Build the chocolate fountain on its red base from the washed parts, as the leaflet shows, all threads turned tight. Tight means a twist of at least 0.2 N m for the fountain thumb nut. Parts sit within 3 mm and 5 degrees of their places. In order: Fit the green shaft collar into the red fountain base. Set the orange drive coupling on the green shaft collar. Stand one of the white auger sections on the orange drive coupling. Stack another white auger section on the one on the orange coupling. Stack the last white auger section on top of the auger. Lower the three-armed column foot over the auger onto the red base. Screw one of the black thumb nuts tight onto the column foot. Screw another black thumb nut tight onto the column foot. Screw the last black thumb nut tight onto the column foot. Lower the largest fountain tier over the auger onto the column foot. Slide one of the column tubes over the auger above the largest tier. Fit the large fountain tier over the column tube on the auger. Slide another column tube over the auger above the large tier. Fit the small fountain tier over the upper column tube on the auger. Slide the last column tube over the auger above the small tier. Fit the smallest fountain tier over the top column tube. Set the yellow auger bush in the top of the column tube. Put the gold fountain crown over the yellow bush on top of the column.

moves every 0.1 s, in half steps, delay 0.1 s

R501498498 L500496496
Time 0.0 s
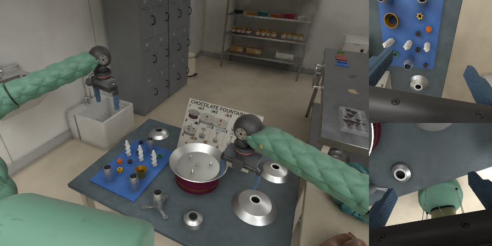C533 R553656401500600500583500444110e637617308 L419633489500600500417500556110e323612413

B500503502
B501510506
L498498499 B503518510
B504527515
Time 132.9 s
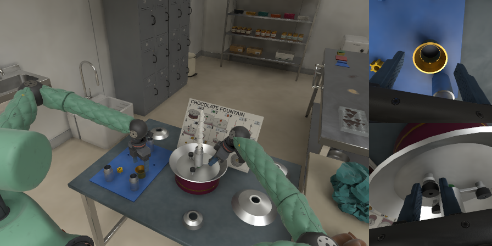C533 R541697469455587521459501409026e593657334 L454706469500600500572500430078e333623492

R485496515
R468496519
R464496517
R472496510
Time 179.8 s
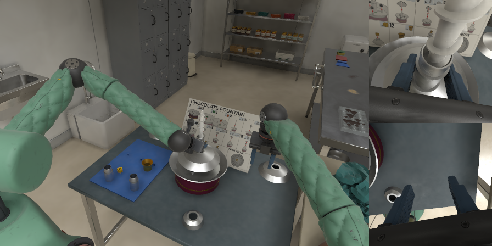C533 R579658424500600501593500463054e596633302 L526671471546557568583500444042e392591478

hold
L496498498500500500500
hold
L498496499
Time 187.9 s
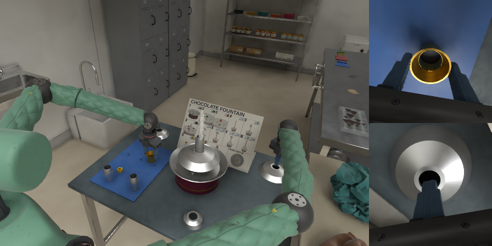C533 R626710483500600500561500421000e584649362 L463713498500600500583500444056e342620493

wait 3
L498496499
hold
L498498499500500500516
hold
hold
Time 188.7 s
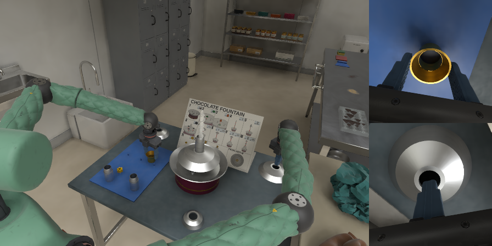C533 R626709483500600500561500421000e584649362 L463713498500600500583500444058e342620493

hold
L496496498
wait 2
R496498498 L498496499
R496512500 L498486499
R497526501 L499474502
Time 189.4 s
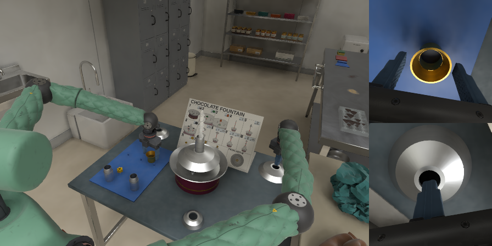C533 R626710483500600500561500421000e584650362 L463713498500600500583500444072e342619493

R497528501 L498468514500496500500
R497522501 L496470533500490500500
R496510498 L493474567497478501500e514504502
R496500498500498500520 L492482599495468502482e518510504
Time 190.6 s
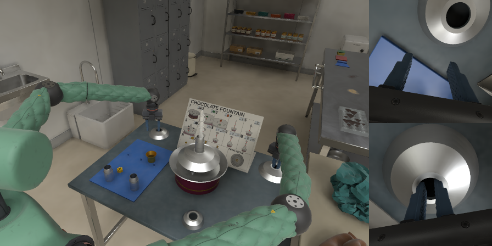C533 R626716483500600500565500424014e583652363 L460706550501599490600500503054e351624494

L498496514e531516503
Le525514502
hold
hold
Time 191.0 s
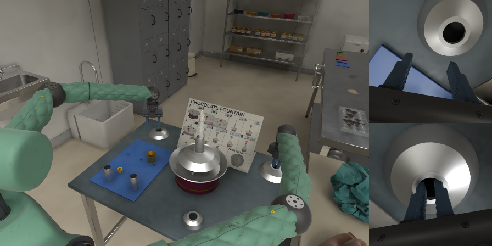C533 R626716483500600500565500424014e583652363 L460706553501599489600500505054e352624494

hold
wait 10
R496486498
R494472493
R481458474
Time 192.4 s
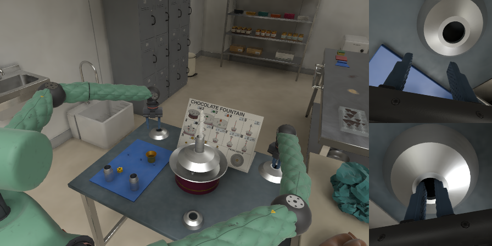C533 R626715483500600500565500424014e584651362 L460706553501599490600500505054e352624494

R466450452 L496496498
R451442428
R437436414
R428434410
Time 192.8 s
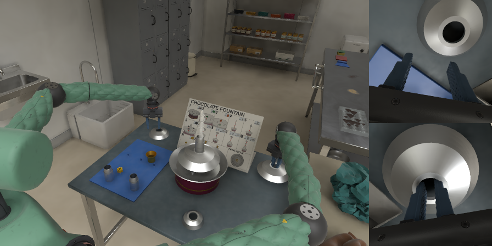C533 R617705471500600500565500424014e591647343 L460706553501599490600500505054e352624494

R421434411
R416436413
R411436415e512482433 Le523514501
R407436418e507478444
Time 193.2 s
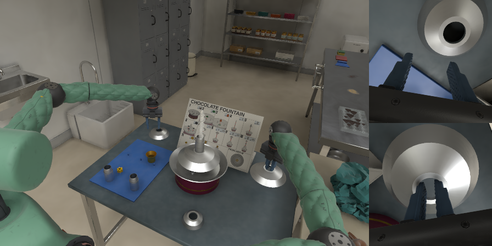C533 R601692452501600501565500424014e595643322 L460706553501599490600500505054e352624494

R403436423497498501500
R400440430
R393442436499500502500
R390444443
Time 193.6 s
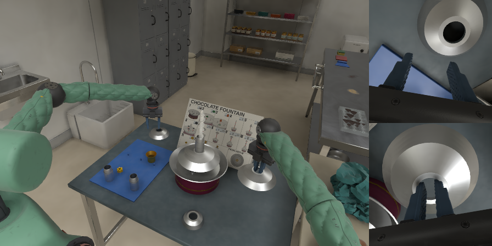C533 R579679436501600500566500425014e596639310 L460706553501599490600500505054e352624494

R384444451
R379450462e499478513
R374454473
R370458487
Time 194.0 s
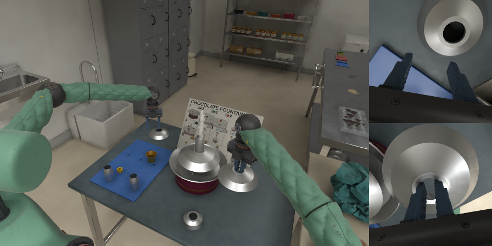C533 R554669426501600500566500425014e596635309 L460706553501599490600500505054e353624494

R368464501
R368474517e490482594
R368482532e482474612
R373488547
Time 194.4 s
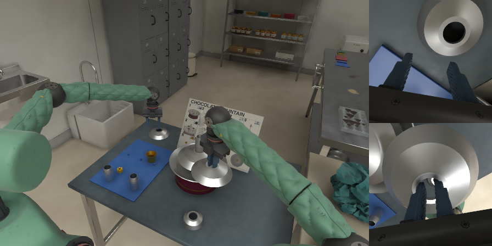C533 R526663427500600500566500425015e594630327 L460706553501599490600500505054e353624494

R376496559
R384506571e459492639
R393514580e451494636
R399520587e446502634
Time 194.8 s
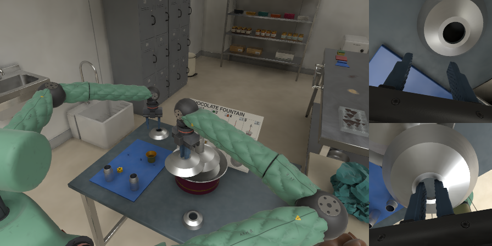C533 R501664441500600500566500425015e585626355 L460706553501599490600500505054e353624494

R408526591e440508627
R414532596
R423538597
R428546600
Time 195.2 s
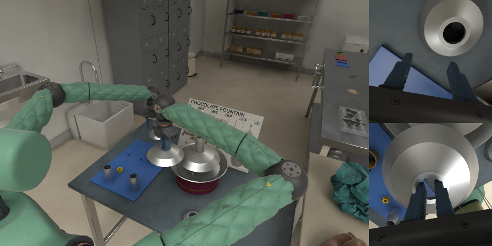C533 R481671462500600499566499425015e572628380 L460706553501599490600500505054e353624494

R434552602
R442560597e431532588
R449570596
R459578585
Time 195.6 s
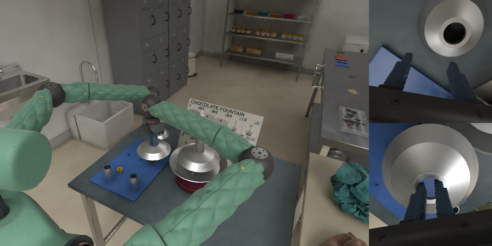C533 R467684484500600499566499425015e557634400 L460706553501599490600500505054e352624494

R470588568
R484586541
R495574515
R501550503
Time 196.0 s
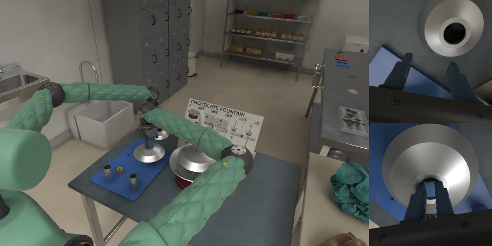C533 R461703497500600499566499425015e550644407 L460706553501599490600500505054e352624494

R503528499
R501514498
R501510498
R501506498
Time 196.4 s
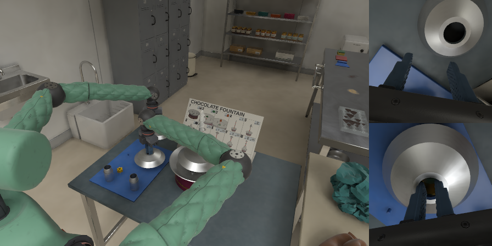C533 R461710497500600500566500425015e550647407 L460706553501599490600500505054e352624494

R501502498
R502502496
hold
hold
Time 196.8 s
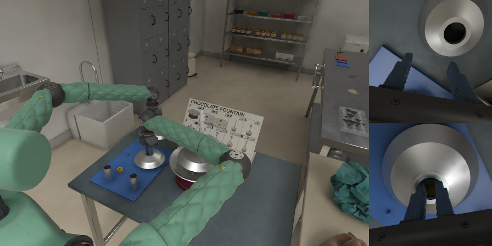C533 R461710497500600500566500425015e550647407 L460706553501599490600500505054e352624494

hold
R501502498498500499493
R501502498499500497493
R502502496501500498493
R502502496500500500495
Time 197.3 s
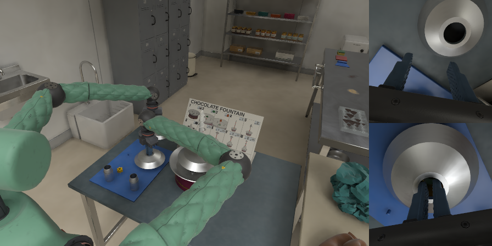C533 R461710497500600500566500425005e550647407 L460706553501599490600500505054e353624494

hold
hold
hold
hold
R502488496 L503498484
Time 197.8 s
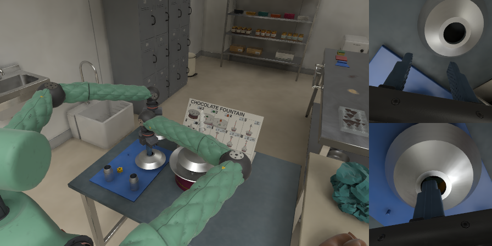C533 R461710497500600500566500425000e550647407 L460706553501599490600500505054e353624494

R502474496 L504502467502498501500
R501460494501496498500 L502506440
R501456487501490498500 L501510413e487502501
R503470464503478499500 L500518400e488504501
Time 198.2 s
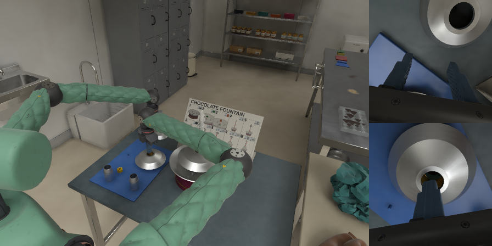C533 R461703496501600500568500427000e550643407 L461708541501600491600500506054e348623494

R506492441503462497540 L504526401e495510502
R510512423506440496540 L503534418e503518503
R508526412509424495540 L502534440e509520504
R507538414508424497540 L502526461
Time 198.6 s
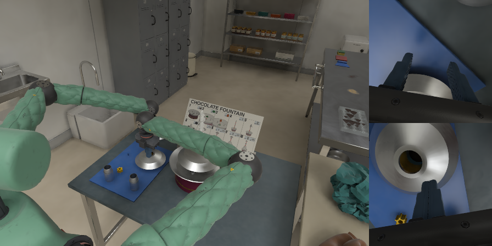C533 R463704483502600505589500455010e557643401 L461714525501600491600500506054e345622494

R505544428507430499533 L501514477
R504546460505446498500 L500506489
R500544489503464499500 L500502496
R498532505502482501500
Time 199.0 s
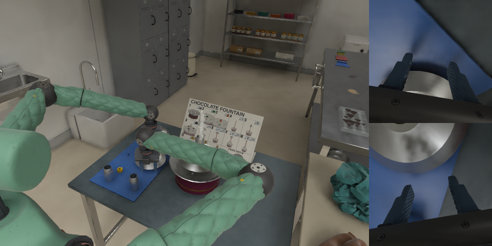C533 R463716471500599511600500503054e565649392 L461718521501600490600500506054e344624494

R500516511
R499506506500500500500
hold
hold
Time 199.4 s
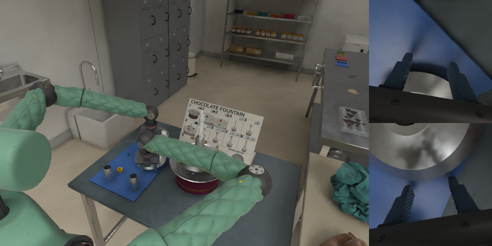C533 R463718473500599511600500506054e564650392 L461718521501600490600500506054e344624494

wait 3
R503498499 L503496497
hold
R503498497 L502496496
hold
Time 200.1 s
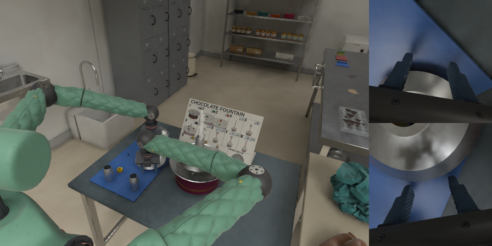C533 R464719473500599511600500505054e564650392 L462718521501600490600500506054e344624494

hold
R498498499 L500500496
R497500501 L500504491499502502500
R498502504 L499506488
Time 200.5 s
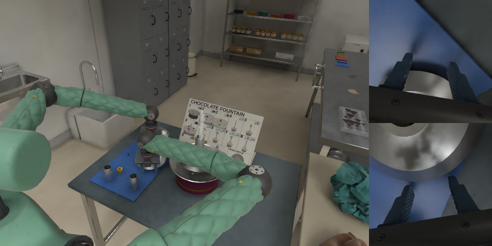C533 R463719473500599511600500505054e564651393 L461719520500599490600500505054e345624494

R500502504 L500504491500500500500
R500502504 L500500491
R499500506 L501498487
R499498506 L501498487
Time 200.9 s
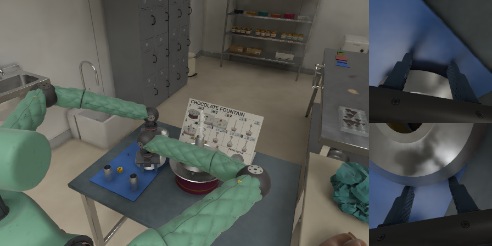C533 R463720475500599511600500506054e563651393 L461720518500599490600500505054e344625494

R499496506 L502498490
R500496504500500500500
hold
hold
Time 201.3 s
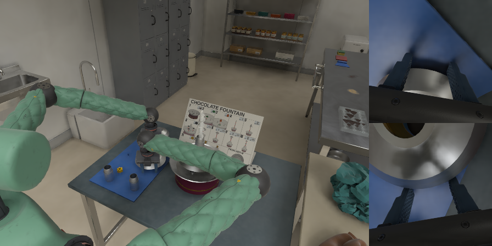C533 R463720475500599510600500505055e563651394 L461720518500600490600500505055e344625494

R498484504 L502484490
R498468504 L504468491
R501442503e499472502 L504442491e510482498
R503416503 L508418492e509472495
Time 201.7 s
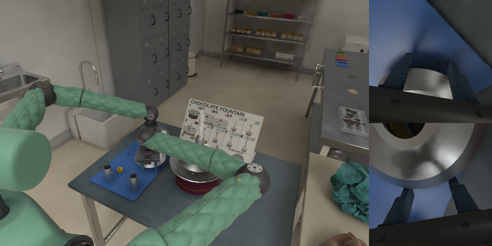C533 R464714475500600510600500505055e563647394 L461714518500600491600500504055e343621493

R515396506 L518398495e518468495
R525386507 L530388496e531464494
R535384509 L541382496e543460492
R538384508 L543384497e547466492
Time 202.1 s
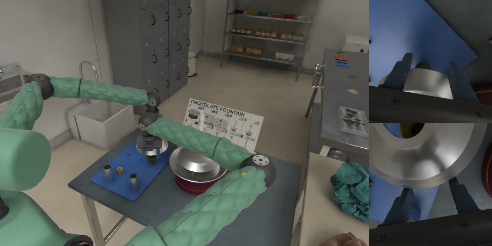C533 R469691476500600510600500505055e566635390 L467691519500600491600500504055e346611491

R541386505 L546388494e552468492
R544388504 L547388492e556468492
R548386501 L551386489e561468490
R549390497 L552390486e567470488
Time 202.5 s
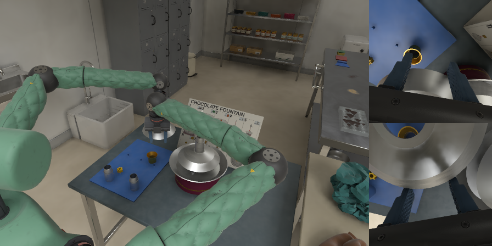C533 R477671477500600510600500505055e568626386 L475670519500600491600500504055e352604489

R553390495 L557392484e574468485
R553392493 L559392480e575468483
R556394487 L561396476e579472480
R557398484 L562398473e584474478
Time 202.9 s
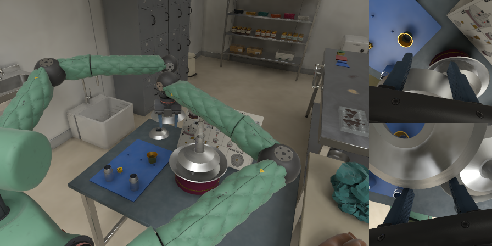C533 R491645474500600510600500505055e572614376 L489645517500600491600501504055e367592484

R562404477 L567404466e587476475
R566406470 L570406459e595476472
R570414459 L575416448e595482467
R573428449 L577428438e595486467
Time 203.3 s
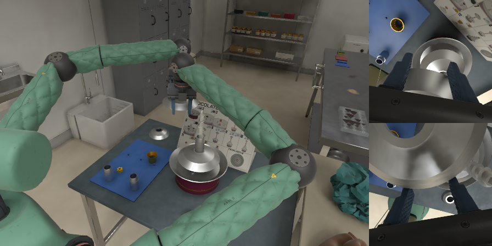C533 R506626467500599510600500505054e577608364 L504626510500600491600501504055e383584477

R574452436 L579452425e591492468
R571474426 L576476415e583500471
R554506432 L559504421e563512482
R535526445 L540524434e545518491
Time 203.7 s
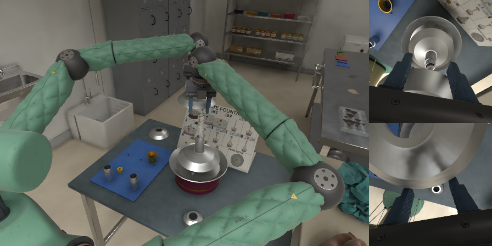C533 R522621452499599511600500505055e585610347 L520621494500600491600501504055e396581471

R515538471 L518540460e530526502
R501540492 L504542480e520530509
R496534500 L500536489e518528510
R495524502 L500524489
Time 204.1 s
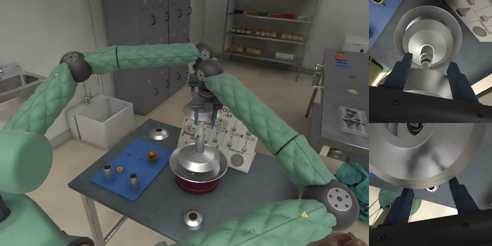C533 R525629448500599510600500505055e587614341 L522629490500600491600501505055e397583472

R496512500 L500508489
L500498489
hold
hold
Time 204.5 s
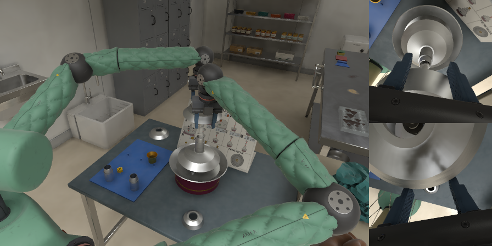C533 R525632447500599510600500505055e588615340 L523632490500600491600501504055e397584473

hold
R491510505 L496512494
R491530505 L496530494
R493556506 L498556495e514536513
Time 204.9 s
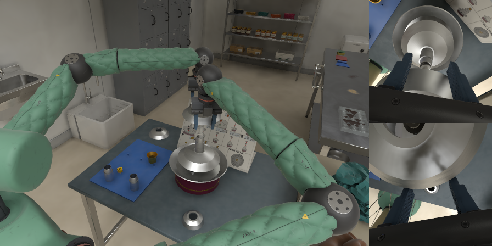C533 R524635447500599510600500505055e588617341 L522635490500600491600501504055e396586474

R496576505 L499576493e515542515
R495588502 L500588491e514552519
R494588504 L499588493e516552518
R494582504 L499584493e517550516
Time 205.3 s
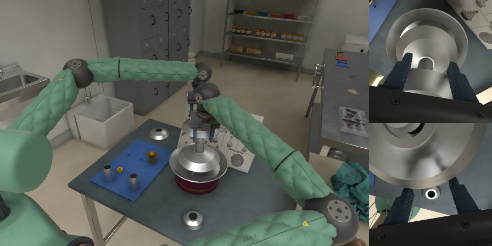C533 R524654448500599510600500505055e590625339 L522654490500600491600501504055e396593478

R495574502 L498574490e518548514
R495552502 L498552490e518540510
R495532502 L500532491e519532506
R495512502 L500512491e519522502
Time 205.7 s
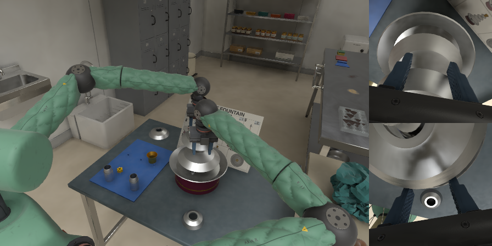C533 R524667448500599510600500505055e592631338 L522667490500600491600501505055e396599480

hold
hold
hold
R497498503 L501500492
R498502504 L503502493
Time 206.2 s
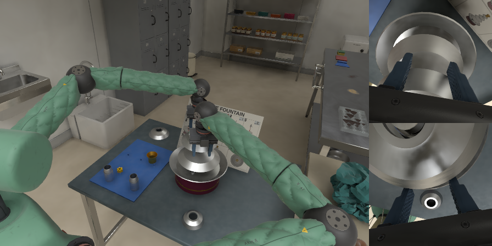C533 R524667448500599510600500505055e592631338 L522667490500600491600501505055e396599480

R498504504 L503504493
R497504503 L501506492
R497504503 L501506492
R495504502 L500506491
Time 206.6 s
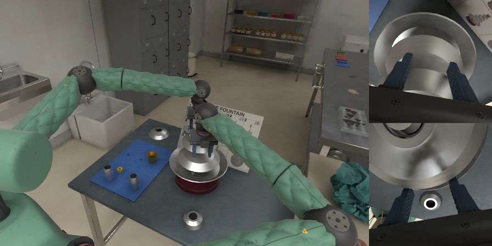C533 R525669448500599510600500505055e592632337 L523669490500600491600501505055e397600480

R495506502 L500506491
R494506504 L500506491
R496506505 L501506494
R497506503 L500506491
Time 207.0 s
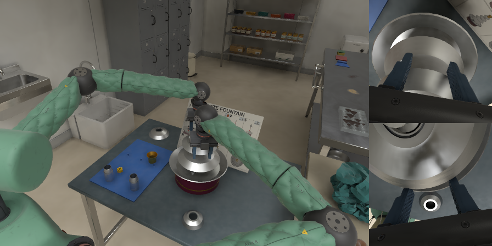C533 R525671448500599510600500505055e592633337 L523672490500600491600501504055e397602481

R495506502 L500506491
R495506502 L500506491
R494504504 L499504493
R494504504 L499502493
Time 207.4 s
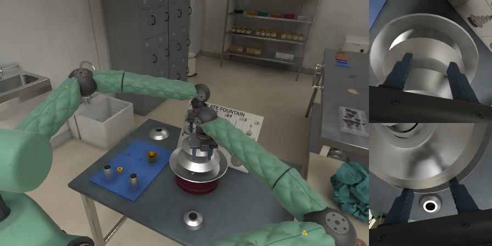C533 R525674448500599510600500505055e592634337 L523674490500600491600501504055e397603481

L500500491
hold
L501498492
hold
hold
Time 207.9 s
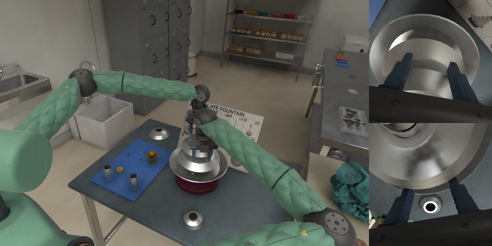C533 R525674448500599510600500505055e592634337 L523674490500600491600501504055e397603481

R497498486 L498498510e516514498
R501496468502500501500 L493498525498496499500e513514499
R521490457500506500500 L476500531504482500500
R545482452498512499500e511500444 L453502527511464500510
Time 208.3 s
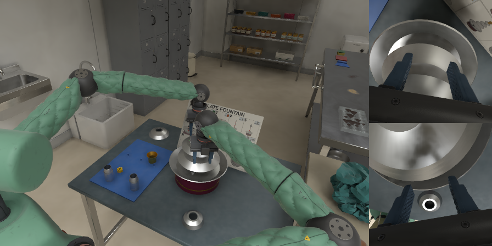C533 R527674442500599510600500503054e593635331 L521675495500600492599501511054e395602481

R575472452496520500500e510494432 L430506515518442504500
R601464455493528501500e508498432 L411510505523424508500e455454493
R614462458493536501500e506504437 L405512493522414514500e470446485
R619460463493538501500e504498445 L408508486521410518500e490442478
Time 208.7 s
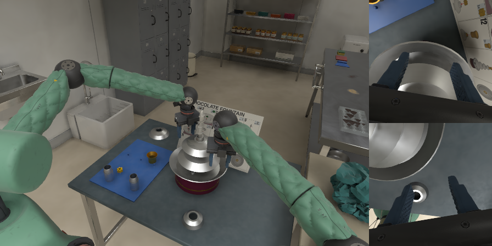C533 R545668433501600507599500486054e595634318 L506677496497600504585500553064e385594481

R616464465493536501500e501500457 L413512479519410521500e509454475
R607464470493532501500e501500468 L417512475516410524500e520464474
R587470477496524500500e501500478 L420510467510412526500e522482484
R568474480496516498500e499500487 L423510462505410528500e513516506
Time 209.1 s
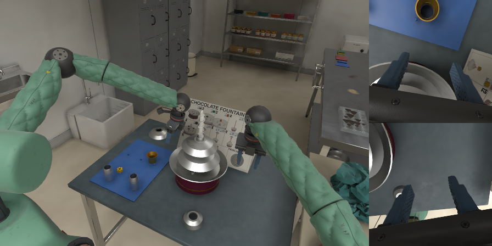C533 R572661426500600502591501460054e596633304 L485681490473596507524500597064e382579475

R543480486498510499500 L428508455500408530500e505534518
R526488492498506499500 L430510450495410531500e492550529
L434508445490410528500e477554533
L439510440484410526500e458566541
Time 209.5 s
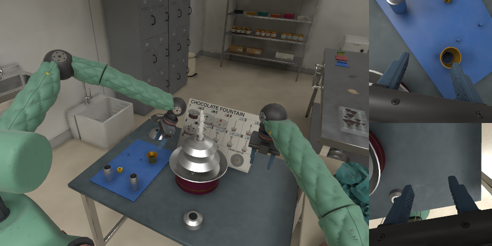C533 R579658424500600501589500455054e596633302 L470683480457588479455500590064e376585479

R496494498 L445508437481410522500e432588551
L446510433478408521500e401610557
L452512431473410517500e392594542
L455514428471410511500e386562522
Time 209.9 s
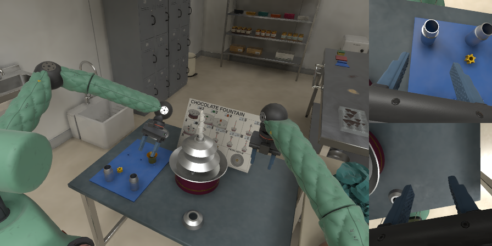C533 R579658423500600501589500455054e596632301 L460686467469577445413499548064e361599487

L461514424472414505500e376548509
L466514424473418501500e370552502
L473520436477432499500e381574503
L480522450482450496500e403592503
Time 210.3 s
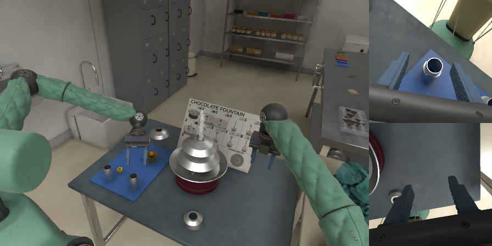C533 R579658423500600501589500455054e596632301 L452691449513562423401499483064e326612489

L490524474488470497500e444578504
L497520492e478554506
L501510498
hold
